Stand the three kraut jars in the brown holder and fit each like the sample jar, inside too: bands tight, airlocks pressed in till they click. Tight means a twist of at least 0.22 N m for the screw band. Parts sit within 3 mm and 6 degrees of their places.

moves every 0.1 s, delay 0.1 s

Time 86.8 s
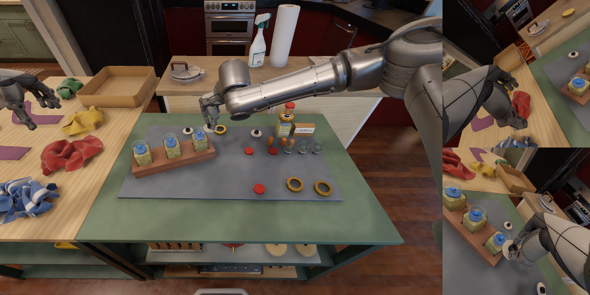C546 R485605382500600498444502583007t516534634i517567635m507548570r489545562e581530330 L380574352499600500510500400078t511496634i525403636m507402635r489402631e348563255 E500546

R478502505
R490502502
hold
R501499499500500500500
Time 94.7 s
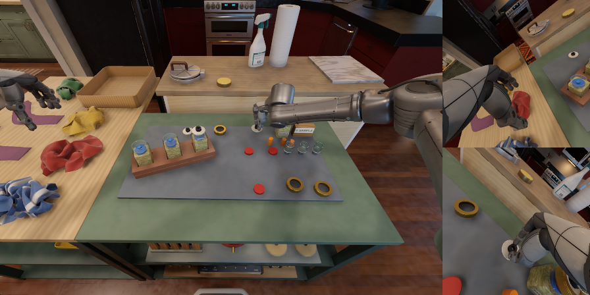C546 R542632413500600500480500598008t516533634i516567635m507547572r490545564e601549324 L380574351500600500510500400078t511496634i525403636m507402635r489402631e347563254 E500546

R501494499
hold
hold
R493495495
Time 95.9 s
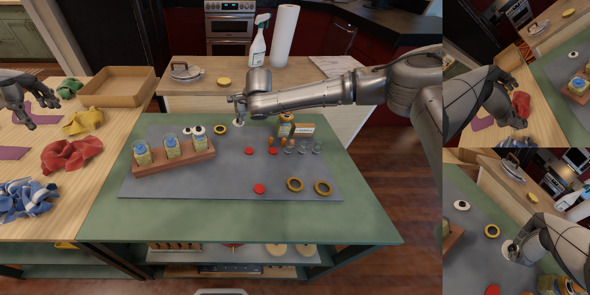C546 R514614401501600500481500598008t516533634i517568636m507547573r490545565e590537328 L380574351499600500510500400078t511496634i525403636m507402635r489402631e347563255 E500546

R453474478t500507498i501492498m500501498r499501498e470486507
R453476478t500507498e466486507
R452478477t500507498m500500498e464487506
R451483477t500507499r500500499e460491506
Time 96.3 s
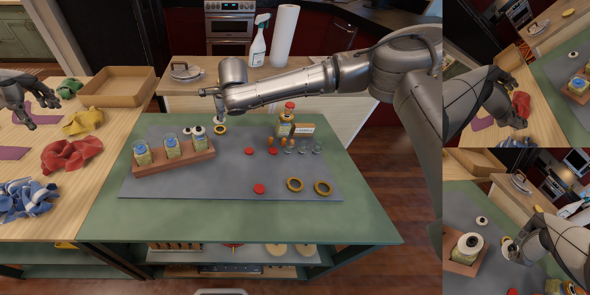C546 R496605393501600500481500598008t516534634i517567635m507548571r489546563e581533330 L380574351499600500510500400078t511496634i525403636m507402635r489402631e347563255 E500546

R449489476t500507499e458495505
R449496476t500507499e456499504
R449502476t500507498i501494498e455505503
R452508477t500507498e455510502
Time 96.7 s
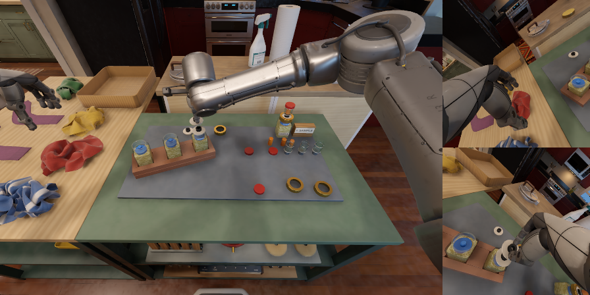C546 R475601384501600500481500598008t516533634i517567635m507548570r489546562e564529332 L380574352499600500510500400078t511496634i525403636m507402635r489402631e348563255 E500546

R456511479t500505499i501496499m500500501r500500501e458511500
R467511484501500501500t500505499i501495499m500500502r500500502e467511499
R479508489t500504499m500500503r500499502
R491503494t499504499
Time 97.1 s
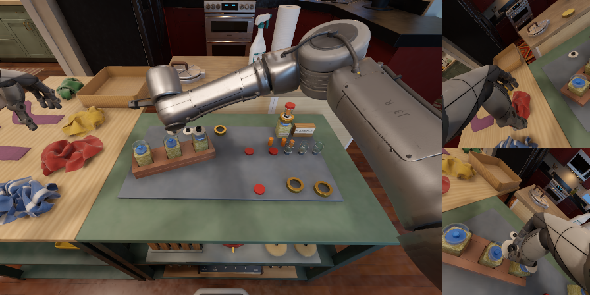C546 R456606375501600500481500598008t516533634i517567636m507548571r489545563e547534332 L381574352500600500510500400078t511496634i525403636m507402635r489402631e348563255 E500546

R498500497t499504499i500495499r500499501
Rt499505499
Rt500505499
R501500499t500505499
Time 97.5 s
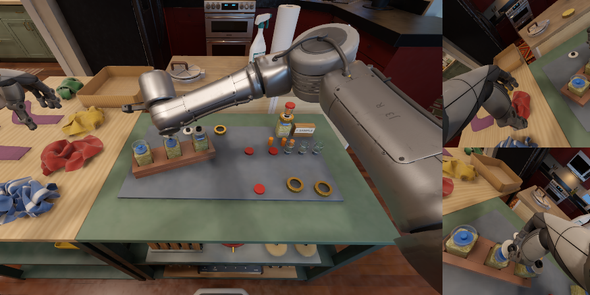C546 R454606374500600500481500598008t516533634i516567636m507548573r489544565e546534332 L381574352499600500510500400078t511496634i525403636m507402635r489402631e348563255 E500546

R500504499t500505499
R500509498t500505499
R500511498t499505499m500499501
R501510498t499504499
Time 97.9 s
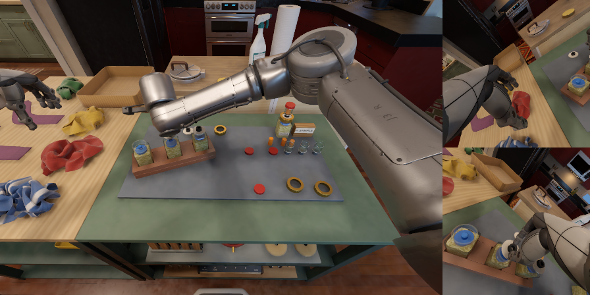C546 R454609374500600500481500598008t516533634i516567636m507548573r489544565e545536332 L381574352500600500510500400078t511496634i525403636m507402635r489402631e348563255 E500546

R501506499t499504499i501496499r500500501
Rt499503499m500500501
Rt499503499r500500501
Rt499504499m500500501r500500501
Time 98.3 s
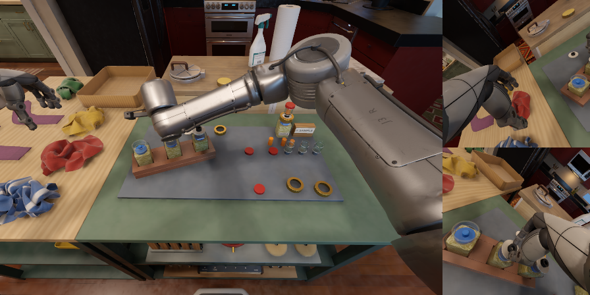C546 R453611374500600500481500598008t516533634i517567636m507547574r489544566e545538332 L381574352500600500510500400078t511496634i525403636m507402635r489402631e348563255 E500546

Rt499505499i500495499
Rt499505499 Lt500501500i499498500m499506499r500501500
Rt499505499r500500499 Lt499505500i496493500m498528489r499518496
Rt499505499m500501499 Lt498510500i493489500m499543470r499541480
Rt499505499 Lt498512499i493488499m501539454r500550455
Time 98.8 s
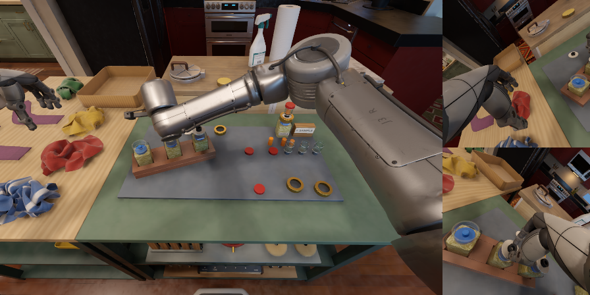C546 R453611374500600500481500598008t516533634i516567636m507547574r489544566e545538332 L381574352500600500510500400074t510500634i523397636m505422629r488414629e348563255 E500546

Rt499505499 Lm502522463r501533448
Rt499505499 Li498498499m501507481r501513467
Rt499505499 Lm500502492r501501485
Rt499505499 Lm500500494r501500494
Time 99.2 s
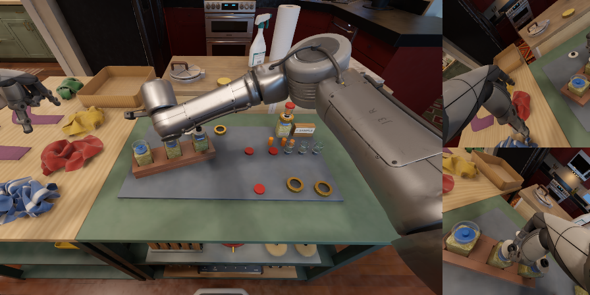C546 R453611374500600500481500598008t516533635i516567636m507548573r489544565e545538332 L381574352500600500510500400072t509510633i517390635m506453586r489457576e348563255 E500546

Rt499504499i501497499
Rt500501500i500499500
Rt500499500i500501500
hold
Rt500499500i500501500
Rt500499500
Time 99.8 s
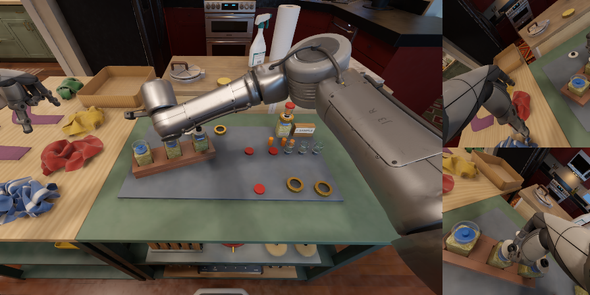C546 R454611374500600500481500598010t515532635i517568636m507548573r489544565e545538332 L381574352500600500510500400072t509510633i517391635m506453580r490457571e348563255 E500546

Rt499497500i499503500
Rt499494500i499507500m500500502r500500502
Rt499493499i500508499r500499504
Rm499500502r500499504
Rm499500502r500500503
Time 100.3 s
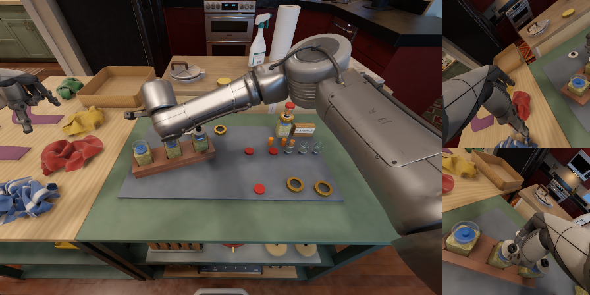C546 R453611374500600500481500598020t514526634i516575635m507548575r489544568e545538332 L381574352500600500510500400072t509510633i517391635m506453580r490457571e348563255 E500546

Ri500501500m500500502r500500502
R501497499m500500502 L502499499t500496501i499500500
R502491499m500500502 L506502503500501500500t501493501i499504500
R503483499m500500502 L512507508500503500500t502490501i500507500
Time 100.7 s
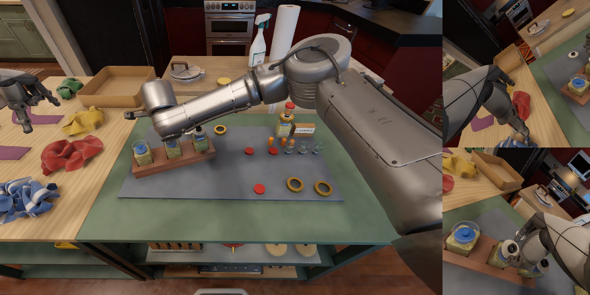C546 R454611374500600500481500598022t514524634i517577635m507548577r489543571e545537332 L381574352499600500509500400070t509508634i516391635m506453580r490457571e348563256 E500546

R509472498m500500502e508480498 L521514515500505500500t502490500i500509500
R518466498 L529519522500507500500t501491500i500509500
R533470498 L535523526500509500500t502491500i500510500
R546480498m500500501 L537524528501509500500t502490500i500511500
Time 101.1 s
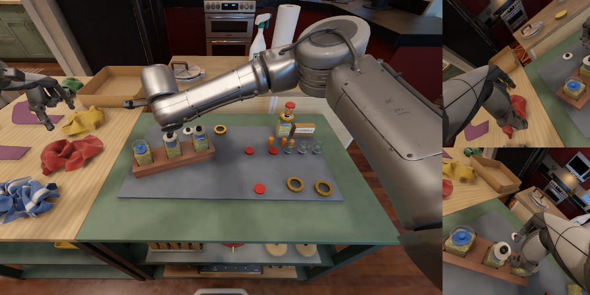C546 R459599374500600501481499598022t514524634i517577635m507547579r489543571e554528332 L390581359500600499501499400051t511495634i516403636m506453580r490457571e352568266 E500546

R553488498499500500500e547490498 L539525529501509500500t502490500i500510500
R555492498e548490495 L539526529501509500500t502491500i500510500
R555494497e550492492 L538526528501509500500t502491500i500510500
R555494497e549496490 L537526528501509500500t501492500i500511500
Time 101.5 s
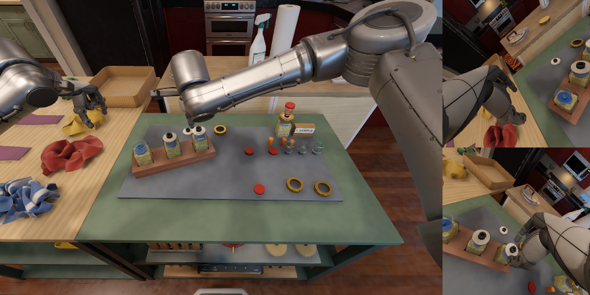C546 R480595373500600501481499598022t514524634i517577635m507547580r489543571e574524329 L405592372499600499488499401033t513483634i516416636m506453580r490457571e359578280 E500546

R555494498e548496487 L537525528501510499500t501493500i500506500
R555495498e548495484 L538526529501510499500t501492500i500506500
R555495497 L538526529501509500500t500500499i500505499
R555494497 L538526529501509500500t500493498i501513497m500500498r500499498
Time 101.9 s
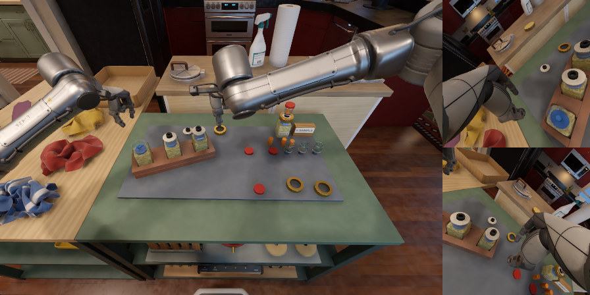C546 R502593372500600500481499598022t514524634i517577635m507547580r489543571e595522322 L420603384500600499474499403019t515474634i517425636m506453580r490457571e370585292 E500546

R555494497 L537526529501509500500t500499500i500502500m501500500r499500500
R554494498e542496474 L537526528501509500500t500498501m500500501r500500501
R554493498e539495472 L537526528502509500500t499501501i499498501m500500501r500500501
R553493497e537496470 L537526529502509500500t501492498i501508498m500500498r500500499
